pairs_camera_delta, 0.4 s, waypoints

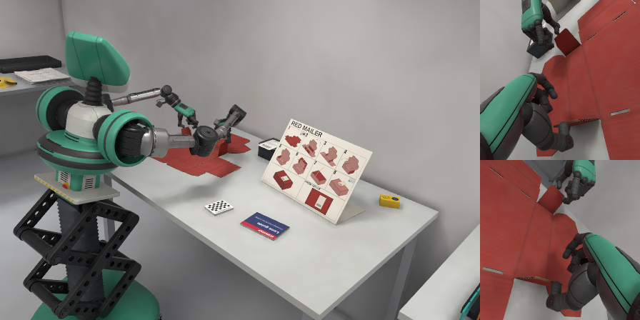R -83 -95 2073, 0 82 57, -58 -46 67, 28, tips 17 18 106, 16 78 108, 6 44 74, -10 40 66, -21 39 60. L -264 -161 2187, 11 86 50, -92 -11 39, 27, tips 16 -18 106, 16 -77 107, 6 -44 74, -10 -40 66, -21 -39 60. Base. Camera 858, 6 -91 -42

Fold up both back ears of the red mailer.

R: position x=-22 y=-1 z=+21 rotation rx=-1.1 ry=+4.2 rz=+3.4 grip=+1 thumb thumb_x=+0 thumb_y=-1 thumb_z=+0 index index_x=+0 index_y=-1 index_z=+0 middle middle_x=+0 middle_y=+0 middle_z=+0 ring ring_x=+0 ring_y=+0 ring_z=+0 little little_x=+0 little_y=+0 little_z=+0 | L: position x=+23 y=+17 z=-12 rotation rx=-1.3 ry=-5.0 rz=-1.6 grip=+2 thumb thumb_x=+1 thumb_y=+3 thumb_z=+0 index index_x=+0 index_y=+0 index_z=+0 middle middle_x=+0 middle_y=+0 middle_z=+0 ring ring_x=+0 ring_y=+0 ring_z=+0 little little_x=+0 little_y=+0 little_z=+0 | base forward=+0 left=+0 turn_left=+0.0
